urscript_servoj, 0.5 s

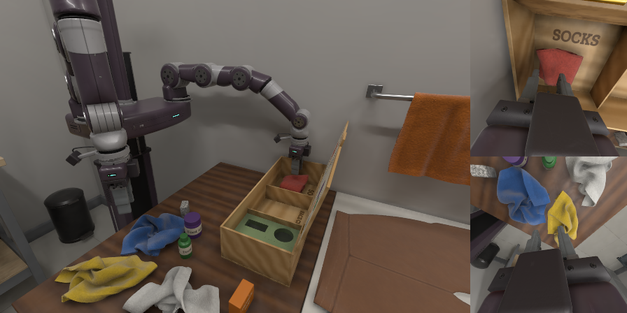R joints 26 45 -10 138 1 7 -72, 333 -318 191, 0 0 -100, 71 -70 0, 36. L joints 7 88 -8 49 -8 51 -4, 616 276 94, 1 10 -99, -4 -99 -10, 38. Torso joints 835. Base. Camera 813 -585 532, -46 79 -41, 87 50 -1
servoj([0.4460, 0.7914, -0.1763, 2.4076, 0.0247, 0.1156, -1.2651]) # right
rq_move(156) # right
servoj([0.1150, 1.5370, -0.1462, 0.8473, -0.1325, 0.8833, -0.0741]) # left
rq_move(152) # left
set_torso([0.835])
set_base([0.000, 0.000, 0.0000])

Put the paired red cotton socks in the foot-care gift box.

servoj([0.4467, 0.7914, -0.1762, 2.4077, 0.0257, 0.1155, -1.2667]) # right
servoj([0.1272, 1.6649, -0.1660, 0.6928, -0.1294, 0.9335, -0.0012]) # left
rq_move(157) # left
set_base([0.000, 0.000, 0.0002])
